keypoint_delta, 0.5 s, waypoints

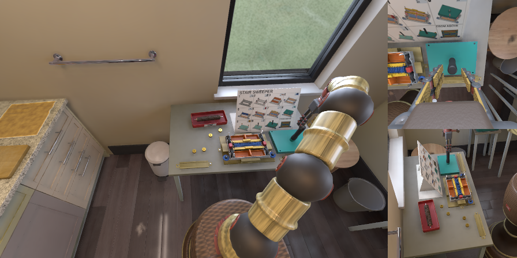R 660 752 603, 1 100 0, 100 -1 6, 50. Base. Camera 951, 0 80 60, 100 0 0

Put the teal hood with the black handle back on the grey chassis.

R501548501533500501465501497 B500500500
